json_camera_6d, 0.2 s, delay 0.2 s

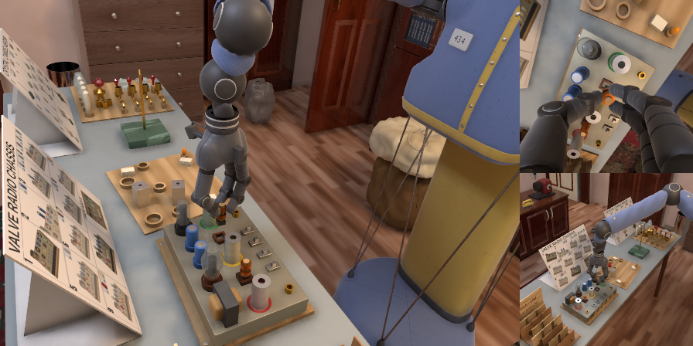R -80 64 812, -7 82 56, 63 -40 67, 8, tips 0 -16 176, 15 13 177, -15 15 178. Base. Camera 651, 8 -83 -55
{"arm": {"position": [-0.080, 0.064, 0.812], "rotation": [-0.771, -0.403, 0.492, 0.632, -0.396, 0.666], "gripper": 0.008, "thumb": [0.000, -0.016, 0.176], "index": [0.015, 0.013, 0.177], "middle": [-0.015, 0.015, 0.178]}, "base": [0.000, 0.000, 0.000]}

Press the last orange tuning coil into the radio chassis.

{"arm": {"position": [-0.083, 0.085, 0.824], "rotation": [-0.771, -0.402, 0.494, 0.632, -0.388, 0.672], "gripper": 0.000, "thumb": [0.000, -0.007, 0.173], "index": [0.015, 0.006, 0.175], "middle": [-0.015, 0.005, 0.175]}, "base": [0.000, 0.000, 0.000]}
